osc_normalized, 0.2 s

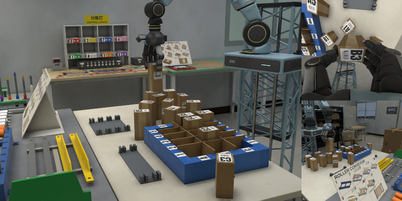R 548 -256 315, 0 -1 -100, -28 -96 1, 68, tips 0 -47 175, 30 44 178, 0 45 178, -30 42 177. Camera 1575 1032 548, -59 -77 -25, -79 61 -2

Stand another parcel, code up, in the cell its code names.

[0.094, 0.351, -0.006, 0.001, 0.007, 0.339, 0.30, 0.000, 0.000, 0.000, 0.000, 0.000, 0.000, 0.000, 0.000, 0.000, 0.000, 0.000, 0.000]
